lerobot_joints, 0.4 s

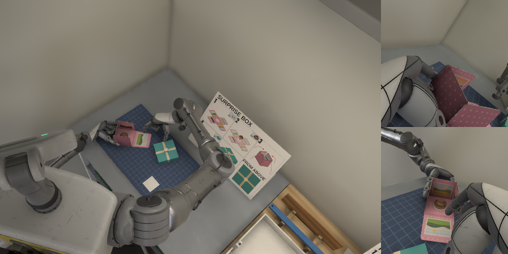R joints 47 35 -53 73 108 -68 -50, 587 -104 76, -37 18 -91, 14 98 14, 57, tips 10 0 134, 16 100 135, 7 47 80, -11 43 71. L joints 0 14 -24 96 55 -25 31, 566 58 35, 15 -91 -38, -99 -17 1, 60, tips 10 1 135, 20 -103 136, 7 -48 68, -11 -47 60. Torso joints 879. Base. Camera -110 -305 1393, 51 3 -86, 23 -97 10
{"right_j1.pos": 46.6, "right_j2.pos": 35.0, "right_j3.pos": -53.2, "right_j4.pos": 73.0, "right_j5.pos": 108.1, "right_j6.pos": -67.6, "right_j7.pos": -49.9, "right_grip.pos": 55, "right_thumb_x.pos": 10.3, "right_thumb_y.pos": 0.0, "right_thumb_z.pos": 134.0, "right_index_x.pos": 16.1, "right_index_y.pos": 100.1, "right_index_z.pos": 135.4, "right_middle_x.pos": 6.6, "right_middle_y.pos": 46.9, "right_middle_z.pos": 80.1, "right_ring_x.pos": -11.0, "right_ring_y.pos": 43.3, "right_ring_z.pos": 71.0, "left_j1.pos": 0.3, "left_j2.pos": 13.9, "left_j3.pos": -23.5, "left_j4.pos": 95.7, "left_j5.pos": 55.5, "left_j6.pos": -24.6, "left_j7.pos": 31.3, "left_grip.pos": 58, "left_thumb_x.pos": 10.0, "left_thumb_y.pos": 0.9, "left_thumb_z.pos": 135.2, "left_index_x.pos": 19.6, "left_index_y.pos": -103.0, "left_index_z.pos": 136.2, "left_middle_x.pos": 6.6, "left_middle_y.pos": -48.4, "left_middle_z.pos": 68.2, "left_ring_x.pos": -10.7, "left_ring_y.pos": -46.9, "left_ring_z.pos": 60.4, "t1.pos": 878.6, "forward.pos": 0.0, "left.pos": 0.0, "turn_left.pos": 0.0}

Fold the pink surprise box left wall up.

{"right_j1.pos": 46.5, "right_j2.pos": 34.9, "right_j3.pos": -54.3, "right_j4.pos": 76.9, "right_j5.pos": 104.0, "right_j6.pos": -63.3, "right_j7.pos": -52.2, "right_grip.pos": 33, "right_thumb_x.pos": 13.5, "right_thumb_y.pos": 16.9, "right_thumb_z.pos": 123.4, "right_index_x.pos": 16.1, "right_index_y.pos": 82.7, "right_index_z.pos": 124.0, "right_middle_x.pos": 6.6, "right_middle_y.pos": 46.9, "right_middle_z.pos": 80.2, "right_ring_x.pos": -11.0, "right_ring_y.pos": 43.3, "right_ring_z.pos": 71.1, "left_j1.pos": 0.4, "left_j2.pos": 14.0, "left_j3.pos": -23.7, "left_j4.pos": 95.4, "left_j5.pos": 56.0, "left_j6.pos": -24.2, "left_j7.pos": 30.9, "left_grip.pos": 43, "left_thumb_x.pos": 1.1, "left_thumb_y.pos": -14.8, "left_thumb_z.pos": 136.3, "left_index_x.pos": 18.6, "left_index_y.pos": -88.9, "left_index_z.pos": 138.0, "left_middle_x.pos": 6.6, "left_middle_y.pos": -48.4, "left_middle_z.pos": 68.1, "left_ring_x.pos": -10.7, "left_ring_y.pos": -47.0, "left_ring_z.pos": 60.5, "t1.pos": 878.9, "forward.pos": 0.0, "left.pos": 0.0, "turn_left.pos": 0.0}
